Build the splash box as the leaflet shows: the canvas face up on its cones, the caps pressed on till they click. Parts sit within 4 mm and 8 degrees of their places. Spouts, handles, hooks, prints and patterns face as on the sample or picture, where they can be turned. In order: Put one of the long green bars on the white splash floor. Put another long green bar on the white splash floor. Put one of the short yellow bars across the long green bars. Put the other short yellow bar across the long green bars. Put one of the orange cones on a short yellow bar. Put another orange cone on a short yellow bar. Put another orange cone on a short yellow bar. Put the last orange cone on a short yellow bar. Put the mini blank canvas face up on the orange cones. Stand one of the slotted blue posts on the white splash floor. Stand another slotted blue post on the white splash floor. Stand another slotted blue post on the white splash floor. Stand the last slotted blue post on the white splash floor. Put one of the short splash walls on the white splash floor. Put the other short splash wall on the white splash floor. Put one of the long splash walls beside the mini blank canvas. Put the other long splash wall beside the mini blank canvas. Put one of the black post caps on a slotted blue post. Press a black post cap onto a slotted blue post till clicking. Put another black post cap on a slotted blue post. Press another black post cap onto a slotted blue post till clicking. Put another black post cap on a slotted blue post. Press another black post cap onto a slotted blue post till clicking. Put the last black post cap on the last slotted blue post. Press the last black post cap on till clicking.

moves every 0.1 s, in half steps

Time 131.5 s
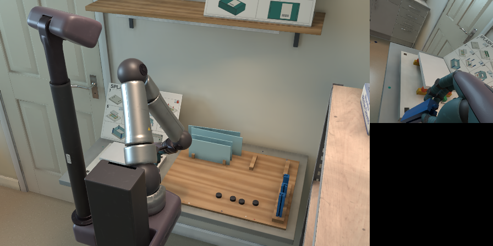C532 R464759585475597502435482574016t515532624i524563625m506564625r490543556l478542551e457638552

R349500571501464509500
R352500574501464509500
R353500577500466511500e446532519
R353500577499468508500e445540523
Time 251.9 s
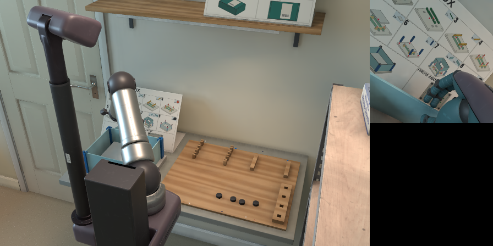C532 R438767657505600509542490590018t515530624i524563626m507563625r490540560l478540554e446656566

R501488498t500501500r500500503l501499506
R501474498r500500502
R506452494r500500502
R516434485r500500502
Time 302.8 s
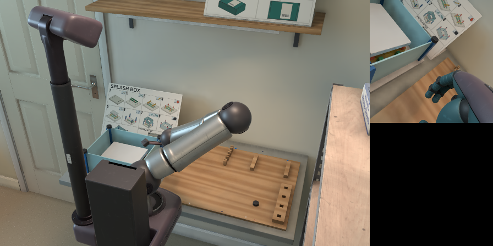C532 R487761588500600500503500600038t515521624i524573626m506573625r490540566l479539560e541658513

R659530453501520498500e516500378
R659530453501520498500e506498389
R657530453500520500500e499496404
R657528453500520500500e493494419
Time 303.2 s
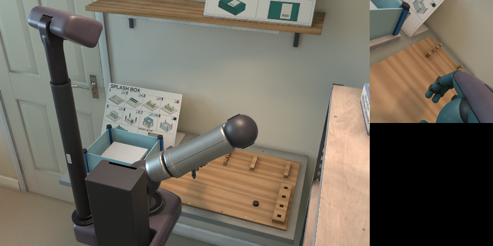C532 R514767580500600500514500599038t515521624i524573626m506573625r490540566l479539560e543658494

R657528453500518500500e489490436
R659528453500518500500e488490455
R657530453501518498500e490490475
R657530455501518498500e491490495
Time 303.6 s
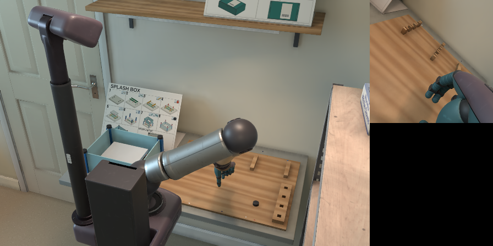C532 R538771574500600501523500597038t515521624i524573626m506573625r490540566l479539560e541656485

R657534455501516498500e498494512
R654538456500514500500
R640544459498512499500
R619548464498510499500e520528528
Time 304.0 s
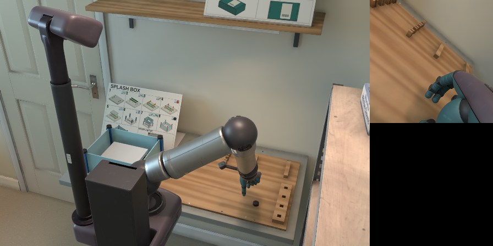C532 R566779566500600500533500595038t515521624i524573626m506573625r490540566l479539560e541656488

R586546474e523536519
R556542482501504498500e521536506
R527528491e515526499
Re510518497
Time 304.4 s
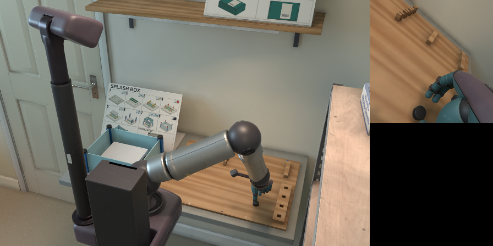C532 R576785563500600500534500594038t515521624i524573626m506573625r490540566l479539560e545662491

hold
hold
hold
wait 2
R496500501
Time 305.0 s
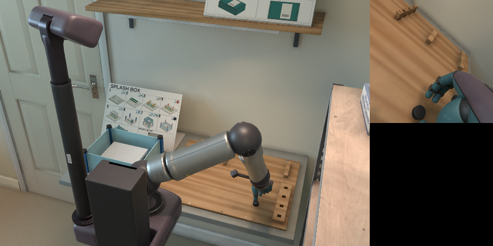C532 R576785563500600500535500594038t515521624i524573626m506573625r490540566l479539560e545662490

R494500500
hold
hold
hold
R497510501
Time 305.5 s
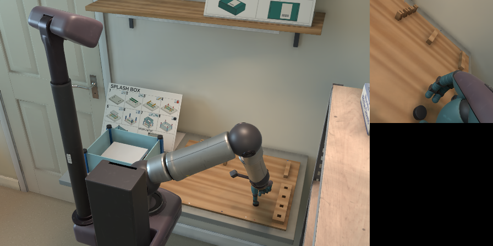C532 R576786563500600500535500594038t515521624i524573626m506573625r490540566l479539560e545663490

R497522501
R498532499500502500500
R498534499
R498526499
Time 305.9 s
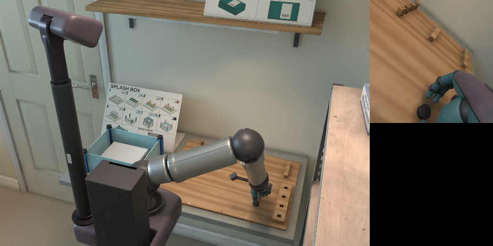C532 R576790563500600500535500594038t515521624i524573626m506573625r490540566l479539560e547668488

hold
R498502499
Rt500506500i500493500m500494500
Rt500512500i500487500m500488500
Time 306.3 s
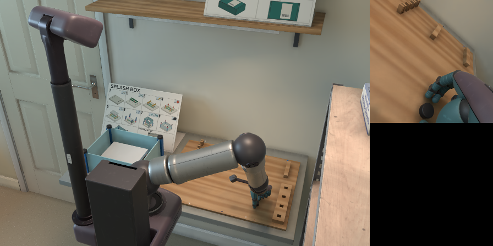C532 R576792563500600500535500594036t515522624i524572626m506572625r490540566l479539560e548670487

Rt500512500i500487500m500488500
Rt500506500i499493499m500494499
Rt500501499i499498499m500499499
R498500499t501507497i499497498m500497498r500500498l500500498
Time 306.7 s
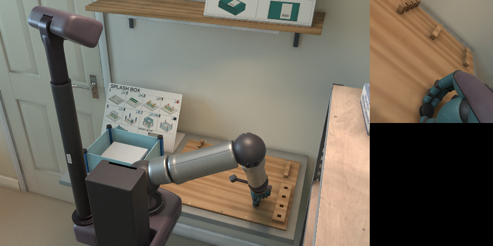C532 R575792563500600500535500594021t515527625i524562626m506564626r490540566l479539560e548670487

Rt502513496i499495498m500495498r500500497l501500497
hold
Rt501512497i499494499m500494498r500500497l501501497
Rr500500497
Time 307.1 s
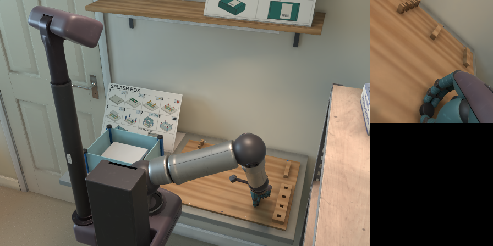C532 R576792563500600500535500594019t515529624i524563625m507564625r490540563l479539557e548670487

Ri499493498l500500498
Rr500500497l500500498
hold
Ri499494498r500501497l500501498
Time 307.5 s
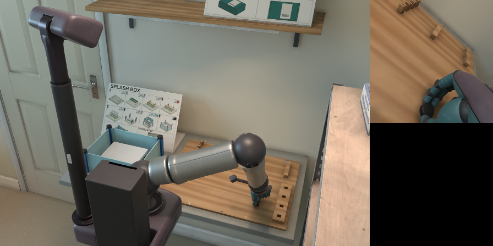C532 R576792563500600500535500594019t515529624i524562625m507564625r490540559l479540554e548670487

hold
R496492499
R491480501r499501498l500501498
R473468503
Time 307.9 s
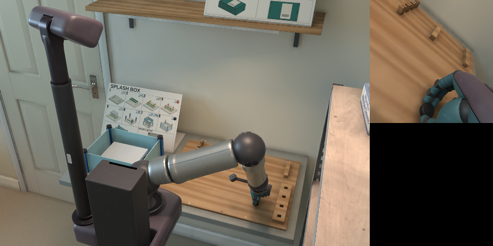C532 R575791563500600500536500593019t515529624i524562625m507564625r490541557l478541552e548669487

R447462511
R417460517r500502499
R387458525e493500455
R366456528e496512458
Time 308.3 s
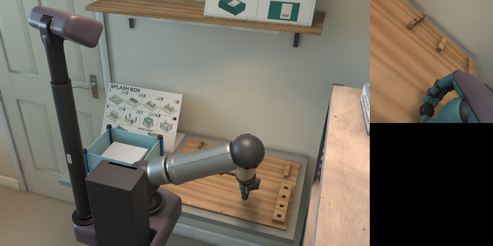C532 R561784567500600500535500593019t515529624i524562625m507564625r490543556l478542551e546667481

R352454532e500518470
R347456534e506524483
R345456533e511524506
R345458535500498500500e515524529
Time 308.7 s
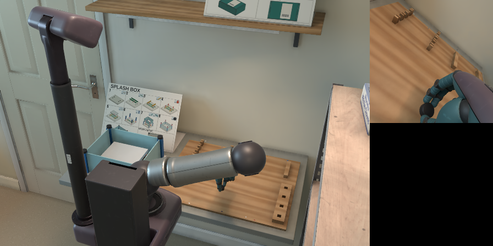C532 R536777572500600500536500593019t515529624i524562625m507564625r490543556l478542551e547670478

R345458535e519522554
R345460533e519518577
R345460533
R345460533
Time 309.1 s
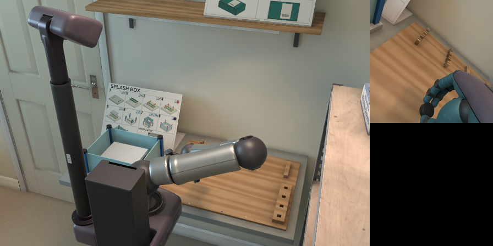C532 R510770579500600500535500594019t515529624i524562625m507564625r490543556l478542551e550674489

R345460533
R344460533
R344460533
R344460533
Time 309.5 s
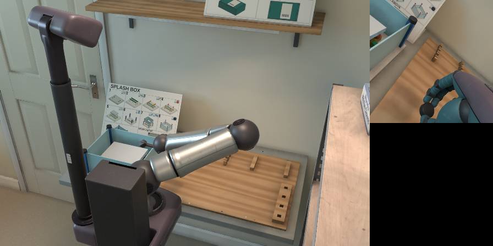C532 R484763585500600500535500594019t515529624i524562625m507564625r490543556l478542551e548675515

R344462533e428504680
R351466531e413506669
R365472528e409508646
R388480521e414506615
